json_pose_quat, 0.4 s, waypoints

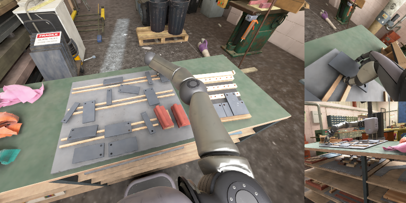R 687 -236 848, 26 0 -96, 2 -100 1, 35, tips 12 7 104, 13 72 105, 5 37 57, -8 34 51. Base. Head -14 53. Camera 124 -20 1347, 59 -15 -80, -25 -97 0
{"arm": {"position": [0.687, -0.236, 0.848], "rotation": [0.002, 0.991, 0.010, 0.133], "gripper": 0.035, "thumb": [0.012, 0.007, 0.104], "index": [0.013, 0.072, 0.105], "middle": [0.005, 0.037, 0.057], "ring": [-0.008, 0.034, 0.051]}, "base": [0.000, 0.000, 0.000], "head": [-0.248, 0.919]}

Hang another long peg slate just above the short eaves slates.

{"arm": {"position": [0.686, -0.237, 0.875], "gripper": 0.020, "thumb": [0.014, 0.029, 0.101], "index": [0.014, 0.050, 0.102], "middle": [0.005, 0.037, 0.055], "ring": [-0.008, 0.034, 0.049]}}
